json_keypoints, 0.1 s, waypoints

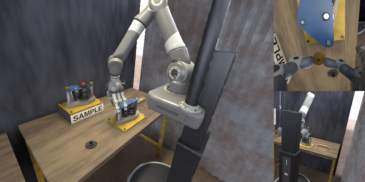R 415 156 176, 1 1 -100, -99 17 -1, 21, tips 0 -25 158, 30 95 177, 0 20 160, -30 104 173. Base. Camera -159 665 589, 56 -74 -37, -77 -63 9
{"arm": {"points": [414.7, 155.4, 295.8, 435.8, 152.7, 176.0, 395.1, 159.5, 175.7], "thumb": [0.0, -24.9, 158.5], "index": [30.3, 94.7, 176.5], "middle": [0.0, 19.7, 160.0], "ring": [-30.3, 103.9, 172.8]}, "base": [0.0, 0.0, 0.000]}

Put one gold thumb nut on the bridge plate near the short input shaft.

{"arm": {"points": [396.6, 131.9, 320.7, 409.3, 134.5, 200.7, 382.8, 130.8, 200.8], "thumb": [0.0, -19.2, 156.0], "index": [30.3, 94.6, 176.6], "middle": [0.0, 11.6, 156.1], "ring": [-30.3, 107.8, 169.5]}}
